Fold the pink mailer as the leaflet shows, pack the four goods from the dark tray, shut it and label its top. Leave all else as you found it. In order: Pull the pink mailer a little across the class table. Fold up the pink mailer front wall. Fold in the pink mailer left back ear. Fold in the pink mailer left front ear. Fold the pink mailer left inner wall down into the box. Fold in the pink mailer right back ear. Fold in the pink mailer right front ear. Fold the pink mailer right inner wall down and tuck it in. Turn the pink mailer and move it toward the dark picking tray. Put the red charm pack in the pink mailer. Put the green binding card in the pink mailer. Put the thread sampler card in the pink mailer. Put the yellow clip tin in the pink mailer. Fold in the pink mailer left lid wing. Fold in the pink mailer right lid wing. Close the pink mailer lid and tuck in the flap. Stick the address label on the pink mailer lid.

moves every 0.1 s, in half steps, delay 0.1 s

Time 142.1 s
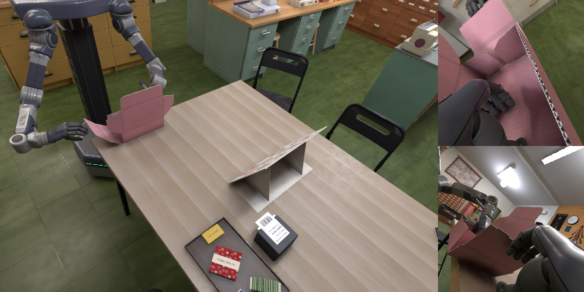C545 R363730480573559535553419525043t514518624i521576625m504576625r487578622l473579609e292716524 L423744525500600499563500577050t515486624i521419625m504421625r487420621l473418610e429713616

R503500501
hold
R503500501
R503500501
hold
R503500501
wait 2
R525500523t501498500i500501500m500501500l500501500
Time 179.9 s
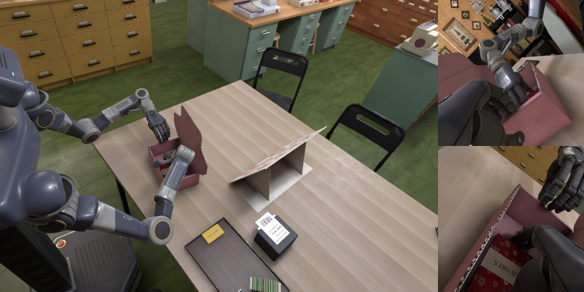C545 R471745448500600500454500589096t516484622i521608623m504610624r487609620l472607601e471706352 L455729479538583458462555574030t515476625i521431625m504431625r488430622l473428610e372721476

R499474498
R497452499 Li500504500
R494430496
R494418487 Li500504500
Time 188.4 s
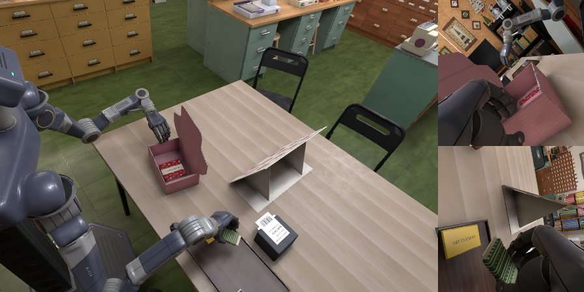C545 R529723364548587487530498595039t516519624i521575625m504571626r488567621l472570609e446715304 L455729479538583458462555574030t515476625i521431625m504430625r488430622l473428610e372721476

R467490586501510502500
R480488590500510500500t500517497m500496499
R483490578500508500500
R479494562500506500500 Lm500500501
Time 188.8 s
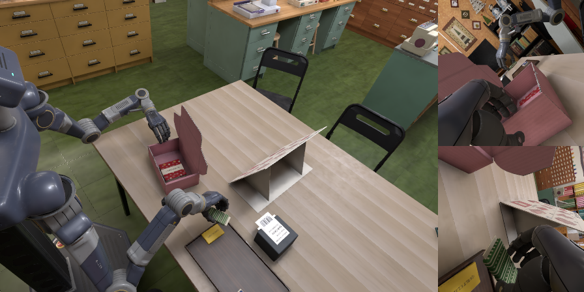C545 R521721382547587483538498593039t516519624i521575625m504571626r488567621l472570609e453716312 L455729479538583458462555574030t515476625i521430625m504430625r488430622l473428610e372721477

R480496555502504499500 Li499504500
R478496554502504499500
R471496555500506500500e526490534
R467496555500508500500e526490538 Li500505499m500501500
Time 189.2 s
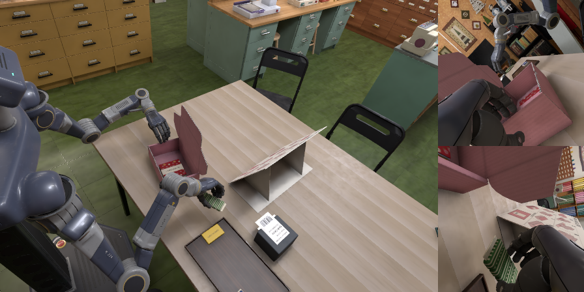C545 R517720395546587482542497591039t515519624i521575625m504571626r488567621l472570609e459715320 L455729479538583458462555574031t515476625i521430626m504430626r488430622l473428610e372721477

R464498554500508500500e522494543
R462500555500508500500e521494546
R460498549500508500500 Lm500501499
R455498545500506500500 Li501504499
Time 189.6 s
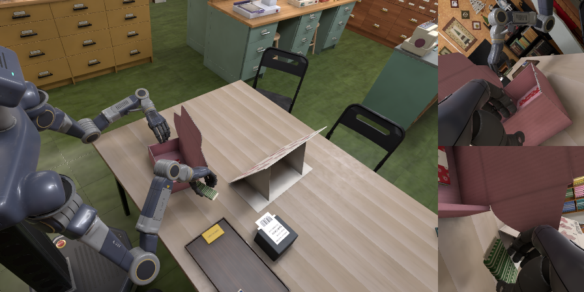C545 R509719407545587478547497588039t515519624i521575625m504571626r488567621l472570609e464713329 L455729479538583458462555574030t515476625i520431625m504431626r488430622l473428610e372721476

R453498544499506498500
R450500543499508498500 Li501503499
R434500547500512500500 Lm500499501
R418498550500514500500
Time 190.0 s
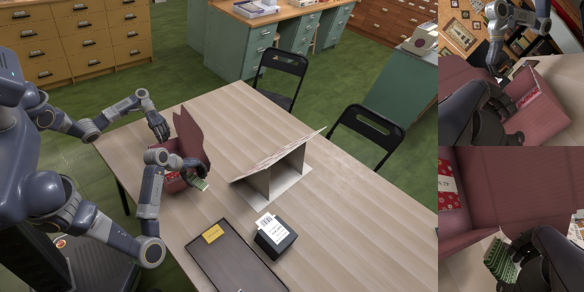C545 R499719418544586476552497585039t515519624i521575625m504571626r488567621l472570609e466712340 L455729479538583458462555574029t515476625i521432625m504431625r488430622l473428610e372721477

R420498554500510500500e505488576 Li500503500
R430500557e502484575
R443500573500502500500e497480582 Li500503500
R454502586500502500500e490474588
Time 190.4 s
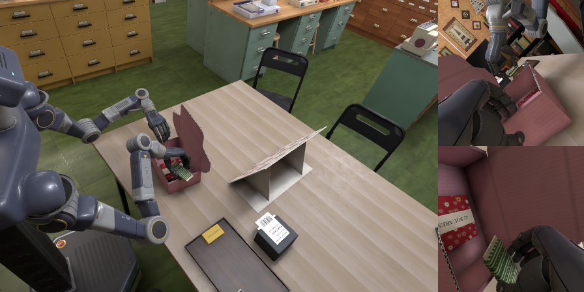C545 R482719430542586473558497581039t515519624i521575625m504571626r488567621l472570609e467710356 L455729479538583458462555574030t515476625i521431625m504430626r488430622l473428610e372721477

R464514581e484480575
R472532565501502502500e481494552
R487560540 Li499503500m501501499
R496578515
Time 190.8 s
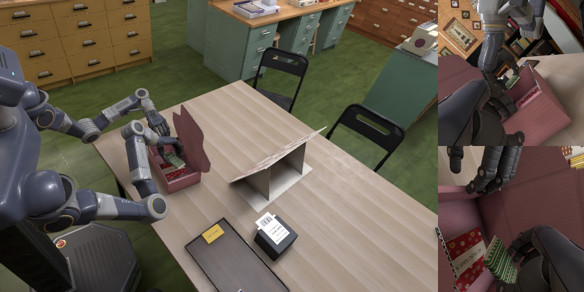C545 R474723447541586471560498580039t515519624i521575625m504571626r488567621l472570609e464706373 L455729479538583458462555574030t515476625i521431625m504430626r488430622l473428610e372721477

R501566502502498499500
R501544497
R501528497
R501518497 Li501504500m499500501
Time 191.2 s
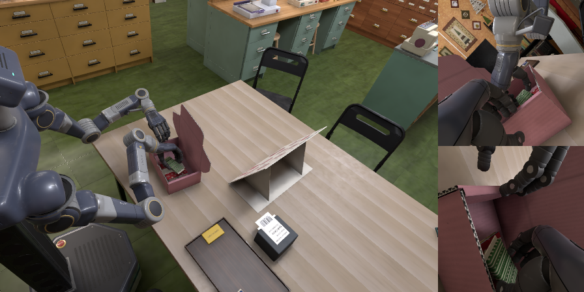C545 R473737450542586472560497580039t515519624i521575625m504571626r488567621l472570609e460712371 L454729479538583458462555574030t515476625i520430626m505431625r488430622l473428610e372721477

R501512497
R499506498 Li501504499m499500500
R499502498
hold
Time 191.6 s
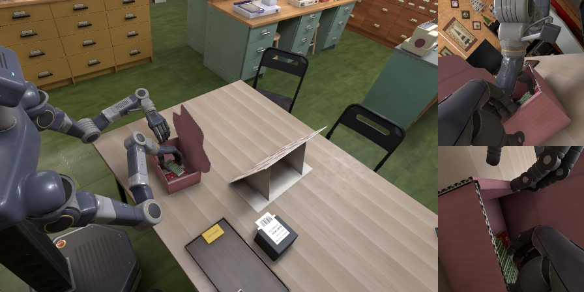C545 R473740449542587472560497580039t515519624i521575625m504571626r488567621l472570609e459713370 L454729479538583458462555574030t515476625i521431626m504431626r488430622l473428610e372721477

R499500498
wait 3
R501500497
R500502496 Li500503500m501500501
hold
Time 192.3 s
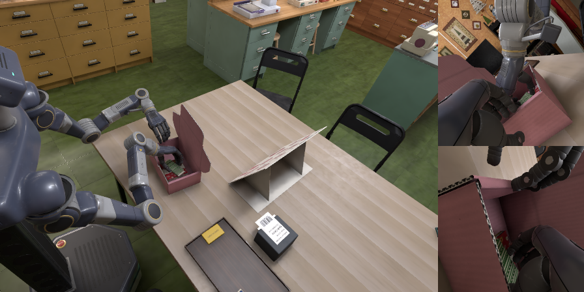C545 R473740449542587472560497580039t515519624i521575625m503571626r488567621l472570609e459713369 L455729479538583458462555574030t515476625i521431625m504431625r488430622l473428610e372721477

hold
R501500497
hold
Rt501508499i500494499m500498500
R499502498t500501500i500500501m500499500
R499494498t500499500i500502500m500502500r500502500l500502500
R501478497t500497500i500503500m500503500r500503500l500503500 Li499504499m500500499
